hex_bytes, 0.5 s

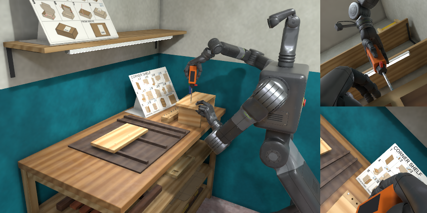R 204 378 1589, -4 100 3, -94 -5 33, 36, tips 12 20 123, 22 71 125, 4 73 125, -13 69 122, -28 88 110. L 243 544 1530, -74 -2 67, -1 100 2, 27, tips 15 -26 124, 24 -67 126, 6 -68 125, -10 -40 66, -22 -39 60. Base. Camera 689, 1 34 94, 100 -3 0

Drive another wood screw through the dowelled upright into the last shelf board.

80A802821800800800C71800800800800800800800800800800800800800800800800800800800800800BA5800800800800800800800800800800800800800800800800800800
